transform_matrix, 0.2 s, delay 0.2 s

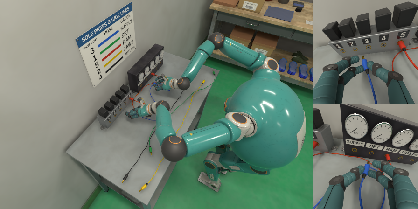R 619 90 78, 84 -5 -53, 12 -95 28, 11, tips 0 -11 146, 12 23 147, -12 10 144. L 609 360 67, 79 23 -57, 8 -96 -27, 11, tips 0 11 145, 12 -23 147, -12 -10 144. Base. Camera 119 792 945, 36 -51 -78, -81 -58 1
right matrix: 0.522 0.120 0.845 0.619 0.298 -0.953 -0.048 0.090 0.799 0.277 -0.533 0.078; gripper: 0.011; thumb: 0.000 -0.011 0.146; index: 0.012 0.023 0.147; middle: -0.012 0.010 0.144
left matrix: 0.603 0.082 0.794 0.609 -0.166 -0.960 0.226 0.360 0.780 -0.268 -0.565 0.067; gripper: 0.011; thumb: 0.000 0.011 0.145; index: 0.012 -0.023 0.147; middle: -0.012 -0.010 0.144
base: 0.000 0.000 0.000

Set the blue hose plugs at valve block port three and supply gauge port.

right matrix: 0.420 0.369 0.829 0.658 0.426 -0.887 0.179 0.129 0.801 0.278 -0.530 0.056; gripper: 0.000; thumb: 0.000 0.003 0.140; middle: -0.012 -0.010 0.135
left matrix: 0.535 -0.168 0.828 0.640 -0.307 -0.952 0.006 0.359 0.787 -0.258 -0.560 0.054; gripper: 0.000; thumb: 0.000 -0.002 0.139; index: 0.012 -0.023 0.146; middle: -0.012 0.009 0.134
